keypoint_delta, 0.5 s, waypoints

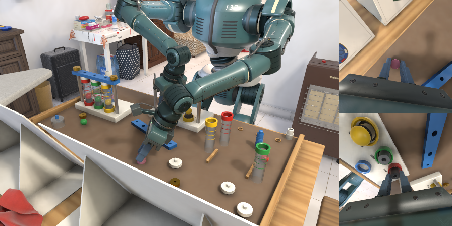R -18 452 901, -23 94 25, -75 0 -66, 23. L -82 484 637, -50 86 3, 7 1 100, 25. Base. Camera 526, 0 48 88, 100 0 0

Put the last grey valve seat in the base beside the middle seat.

R500507500511501510489501490 L500500500500500495500500506 B500500500
